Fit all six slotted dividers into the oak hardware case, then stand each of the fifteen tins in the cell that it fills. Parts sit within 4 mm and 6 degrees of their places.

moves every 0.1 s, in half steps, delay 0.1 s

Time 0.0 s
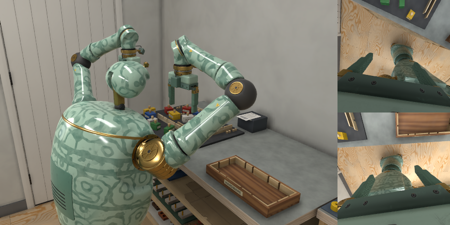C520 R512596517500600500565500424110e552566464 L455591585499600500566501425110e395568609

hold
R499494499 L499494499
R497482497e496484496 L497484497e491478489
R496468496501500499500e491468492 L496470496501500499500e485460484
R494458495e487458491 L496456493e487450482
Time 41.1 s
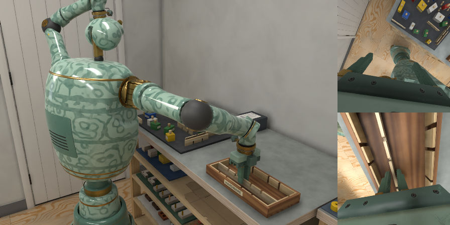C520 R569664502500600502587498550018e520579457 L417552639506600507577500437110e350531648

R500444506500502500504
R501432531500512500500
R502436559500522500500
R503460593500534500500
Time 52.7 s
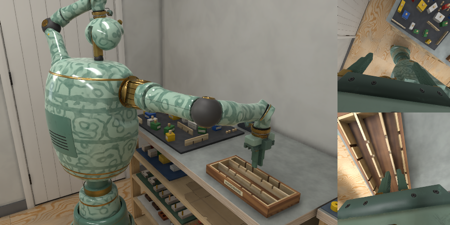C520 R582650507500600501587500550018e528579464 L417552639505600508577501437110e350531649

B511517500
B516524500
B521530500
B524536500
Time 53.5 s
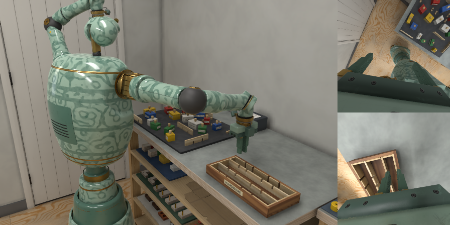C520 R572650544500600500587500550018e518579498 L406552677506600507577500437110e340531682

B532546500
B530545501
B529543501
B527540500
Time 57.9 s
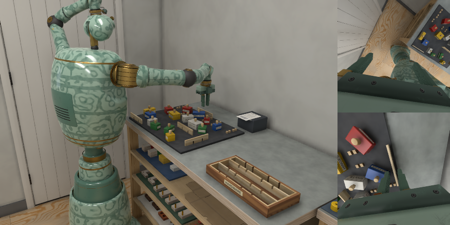C520 R553655693500600500585500552022e522595629 L395552715506600507578500437110e328531723

R499540499
R500544500
R499532499
R500514500
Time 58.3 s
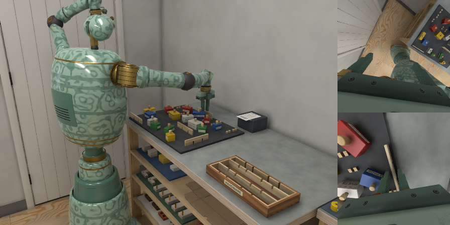C520 R553663693500600500585500552022e521599630 L395552715506600507578500437110e328531723

hold
hold
R499498499500500500478
hold
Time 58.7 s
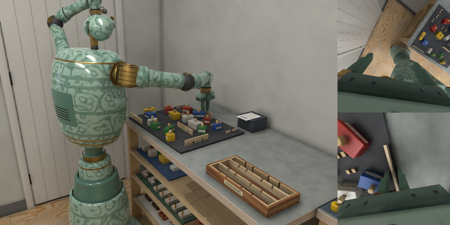C520 R553664693500600500585500552017e520599630 L395552715506600507578500437110e328531723

hold
hold
R500496500
R500486500
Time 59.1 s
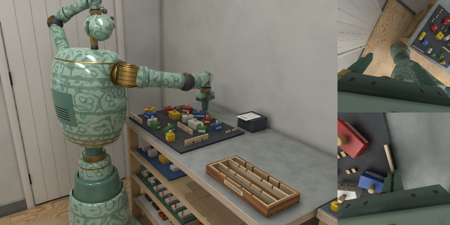C520 R553663693500600500586500552005e520599630 L395552715506600507578500437110e328531723

R500472500
R500450500
R499432499e511462491
R499436499
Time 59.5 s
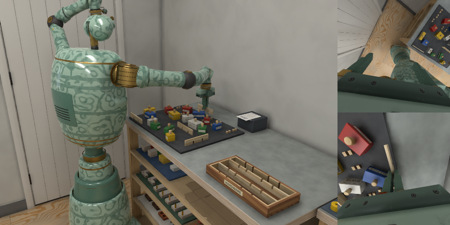C520 R553653693501600500585499552005e522594628 L395552715506600507578500437110e328531723

R500452500
R500476500
R500492500
hold
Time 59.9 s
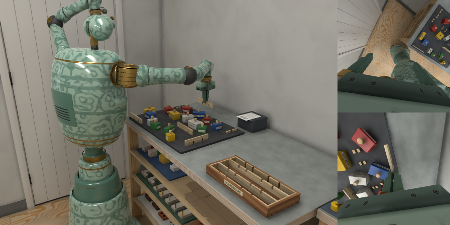C520 R553647693500600500585500552005e523591628 L395552715506600507578500437110e328531723

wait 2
B498498500
B495494500
B492490500
B488486500
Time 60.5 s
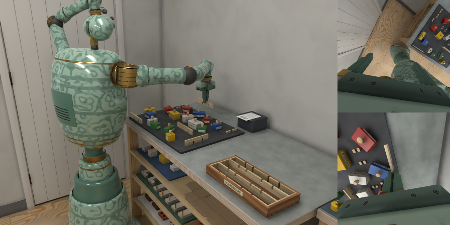C520 R554647691500600499585500552005e523591625 L395553713506600507578500437110e329531720

B484482500
B481478500
B478475500
B476472500
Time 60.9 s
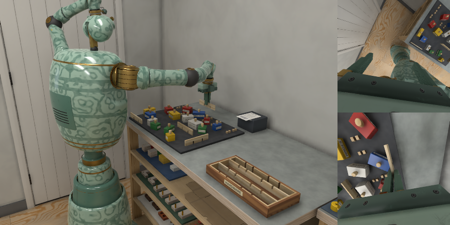C520 R556647678500600499585500552005e525591613 L398553700506600507578500437110e331531708

B473468500
B471465500
B469464500
B468463500
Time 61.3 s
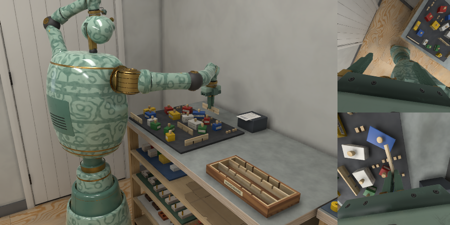C520 R560647658500600500585500552005e529591594 L401552680506600507578500437110e334531689

B466461500
B465459500
B466459500
B466459500
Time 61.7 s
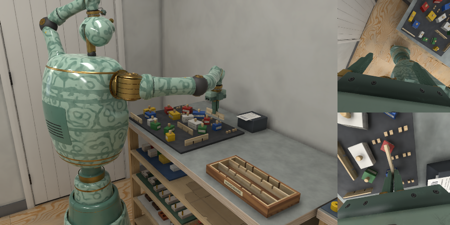C520 R563647638500600500585500552005e533591571 L405552660506600507578500437110e338531666

B466460500
B466461501
B467462500
B469464500
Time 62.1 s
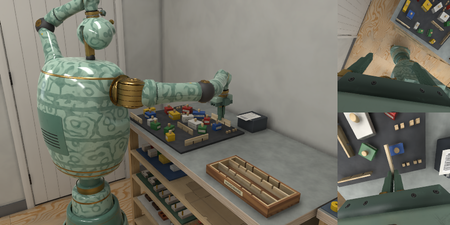C520 R567647613500600500585500552005e537591548 L409552635506600507578500437110e342531643

B472467500
B474470500
B476472500
B479475500
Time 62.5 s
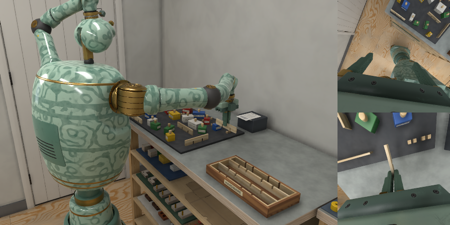C520 R570647597500600500585500552005e540591531 L412553619505600507578500437110e345531625

B482479500
B486483500
B489487500
B492491500
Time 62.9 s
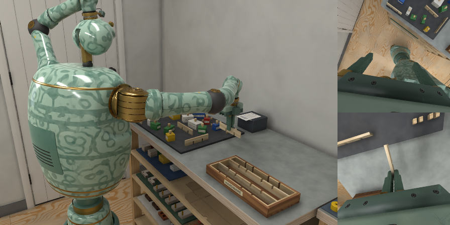C520 R572647586500600500585500552005e542591520 L414552607506600507578500437110e347531615

hold
hold
hold
hold
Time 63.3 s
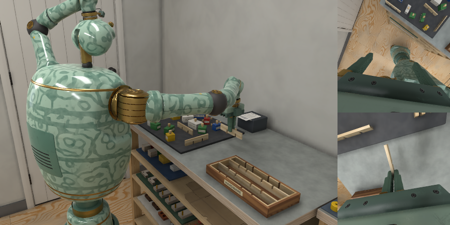C520 R572647584500600500585500552005e542591519 L414553606506600507578500437110e347531614

hold
R503490476500490500500
R505482453500478500500
R510484425500466500500
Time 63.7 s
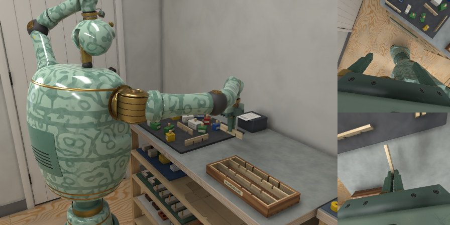C520 R573645579501600500581499559005e544590513 L414553606506600507578500437110e347531614

R513492403499458501500
R516496392499452504500
R514498388499450504500
R514500388499450501500
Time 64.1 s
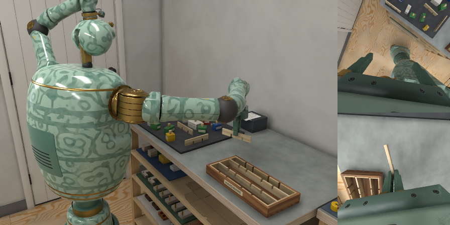C520 R576644560501600500560500580005e549591490 L414552605506600507578500437110e347531614

R516500386499448501500
R516500386499448501500
R514500385499448501500
R514500385499448501500
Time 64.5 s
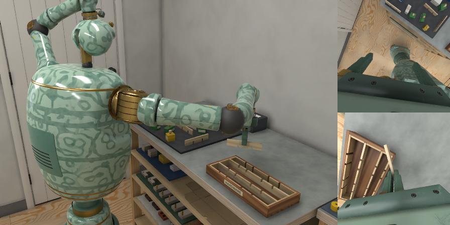C520 R579644535501600500524500597005e547591468 L414552606506600507578500437110e347531614

R516500386499450501500
R514500388499450501500
R516498386499450501500
R514500388500450503500
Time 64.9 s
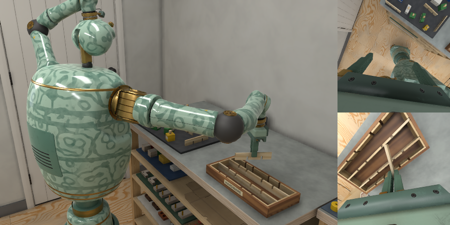C520 R583644507501600500481500598005e540586450 L414552606506600507578500437110e347531614

R515504393500450503500
R512516408500458500500
R509528426500466500500
R506534459500480500500
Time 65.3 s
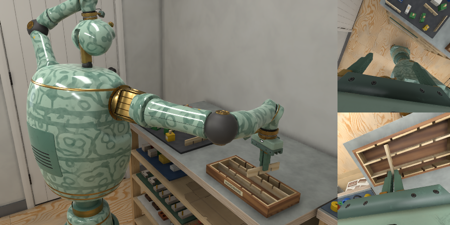C520 R585647489500600500453500589005e533582439 L414552605506600507578500437110e347531614

R502534486
R500522500499500499500
hold
hold
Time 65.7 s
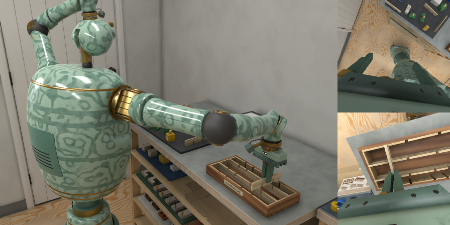C520 R586653486500600500449500586005e534582439 L414552606506600507578500437110e347531614

hold
R501500499503500497500
R504504496505502491500
R503506494507502490500
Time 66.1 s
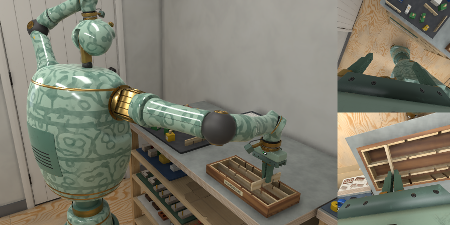C520 R586653485502600501449500586005e533581438 L414552606506600507578500437110e347531614

R501506496
R500510497
R499510499
R496506499
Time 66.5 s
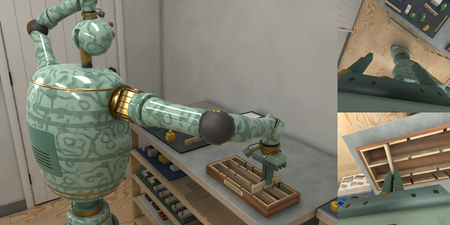C520 R586655485505600503450500586005e532581437 L414552605506600507578500437110e347531614

R494502497
hold
R499504499497500503500
R499508499495500506500
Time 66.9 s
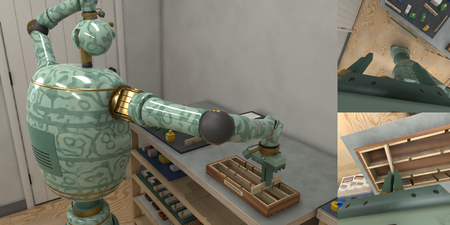C520 R586656485506600504449500586005e532581437 L414552606506600507578500437110e347531614

R499510499493500510500
R499510499
R499512499
R499510499499500501500
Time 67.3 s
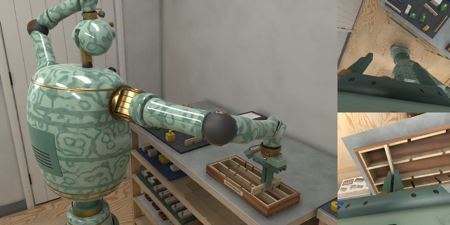C520 R586658485501600500450500586005e534583440 L414552606505600507578500437110e347531614

R499510499
R499512499
R499512499
R499510499
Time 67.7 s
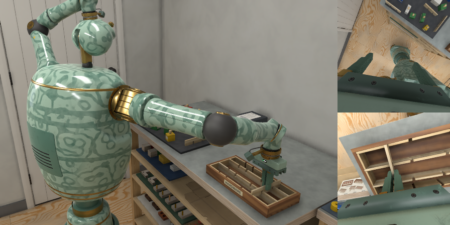C520 R586661485500600500450500586005e534584440 L414552606506600507578500437110e347531614

R499512499
R499512499
R499508499
R499504499500500500513
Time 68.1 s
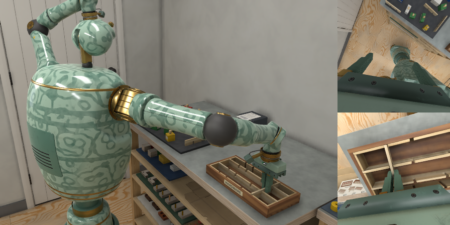C520 R586663485500600500450500586005e535584441 L414552606506600507578500437110e347531614

hold
hold
hold
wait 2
R500480500
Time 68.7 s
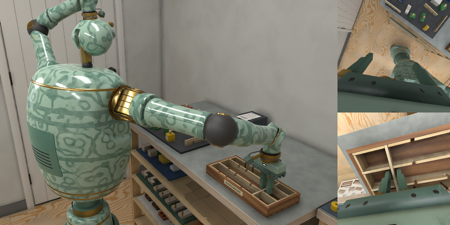C520 R586663485500600500450500586018e535584441 L414552606506600507578500437110e347531614

R500462500
R499450499
R499446501
R500458500
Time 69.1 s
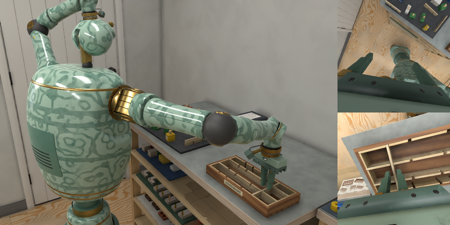C520 R586653485500600500449500586018e533582439 L414552605506600507578500437110e347531614

R500476500
R500488500
hold
hold
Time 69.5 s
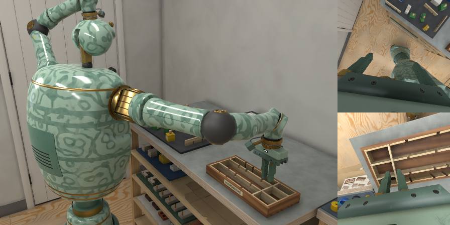C520 R586650485500600500449500586018e533581439 L414552606505600507578500437110e347531614

hold
B501502500
B503509500
B507519500
B510528501
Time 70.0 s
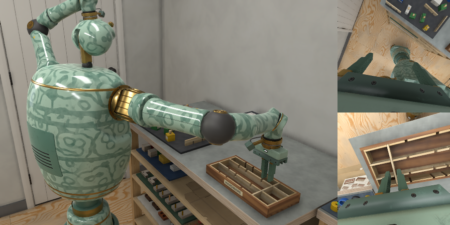C520 R584650488500600500449500586018e531581442 L412552608505600508578501437110e345531618

B513537501
R497498503 B516545501
B519552501
B521556501
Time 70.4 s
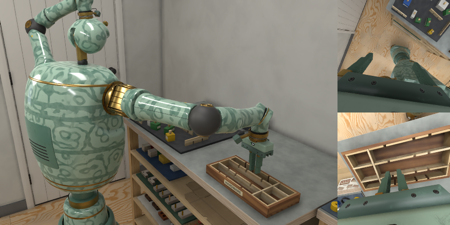C520 R575650504500600500449500586018e521581460 L403552624505600508578501437110e334531635

B522561501
B523562502
B523562502
B522560501
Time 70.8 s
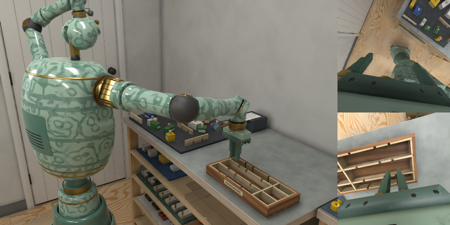C520 R561650529500600500449500586018e506581486 L388552649506600507578500438110e319531660

B521558501
B519553501
B517547501
B515540501
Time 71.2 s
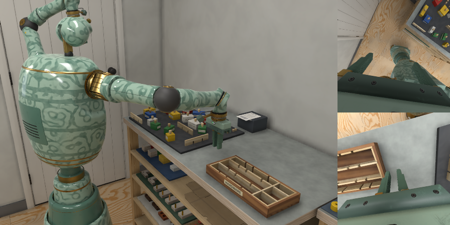C520 R547650552500600500449500586018e494581508 L374553671506600507578500438110e306531681

B511531501
B508521501
B504511500
hold
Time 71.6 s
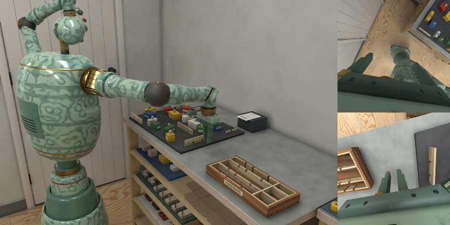C520 R541650564500600499448501586018e488581517 L367553683506600507578500438110e300531690

hold
hold
hold
hold
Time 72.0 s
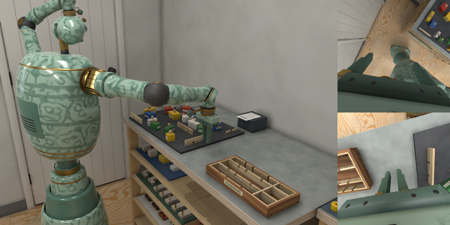C520 R541650564500600500448500586018e488581517 L367552682505600507578500438110e300531690

hold
hold
R494492527500508500504
R485488560500518500500
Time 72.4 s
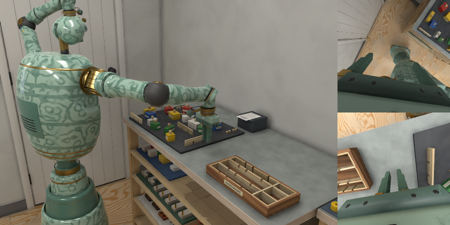C520 R541650564500600500449500586019e489582518 L367552682505600507578500438110e300531690

R474490590500528500500
R464494609500534500500
R459498618500536500500
R452500619500538500500
